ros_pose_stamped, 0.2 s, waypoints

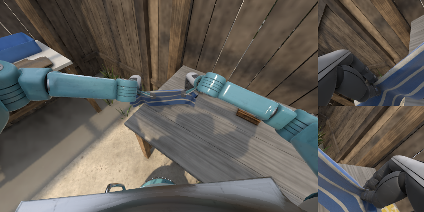R 551 -189 967, 26 0 -97, 97 0 26, 0, tips 16 35 124, 21 47 124, 5 44 124. L 551 63 968, 26 0 -97, -97 0 -26, 0, tips 14 -34 125, 22 -47 125, 3 -46 125. Base. Camera 129 -6 1393, 60 -5 -80, -8 -100 0
right_pose: {position: {x: 0.5515, y: -0.1891, z: 0.9669}, orientation: {x: 0.701, y: 0.701, z: 0.091, w: 0.091}}
right_gripper: {position: 0.0000}
right_thumb: {thumb_x: 0.0162, thumb_y: 0.0355, thumb_z: 0.1241}
right_index: {index_x: 0.0209, index_y: 0.0467, index_z: 0.1244}
right_middle: {middle_x: 0.0051, middle_y: 0.0436, middle_z: 0.1238}
left_pose: {position: {x: 0.5512, y: 0.0627, z: 0.9682}, orientation: {x: -0.702, y: 0.700, z: -0.092, w: 0.092}}
left_gripper: {position: 0.0000}
left_thumb: {thumb_x: 0.0140, thumb_y: -0.0343, thumb_z: 0.1247}
left_index: {index_x: 0.0218, index_y: -0.0474, index_z: 0.1247}
left_middle: {middle_x: 0.0033, middle_y: -0.0464, middle_z: 0.1250}
base: {forward: 0.0000, left: 0.0000, turn_left: 0.000}

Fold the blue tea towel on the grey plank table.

right_pose: {position: {x: 0.5514, y: -0.1893, z: 0.9669}, orientation: {x: 0.701, y: 0.701, z: 0.091, w: 0.091}}
right_thumb: {thumb_x: 0.0194, thumb_y: 0.0682, thumb_z: 0.1085}
right_index: {index_x: 0.0180, index_y: 0.0260, index_z: 0.1126}
right_middle: {middle_x: 0.0049, middle_y: 0.0351, middle_z: 0.1183}
left_pose: {position: {x: 0.5511, y: 0.0626, z: 0.9683}, orientation: {x: -0.702, y: 0.700, z: -0.091, w: 0.092}}
left_thumb: {thumb_x: 0.0198, thumb_y: -0.0698, thumb_z: 0.1081}
left_index: {index_x: 0.0175, index_y: -0.0258, index_z: 0.1128}
left_middle: {middle_x: 0.0053, middle_y: -0.0355, middle_z: 0.1186}
base: {forward: 0.0000, left: 0.0000, turn_left: -0.084}
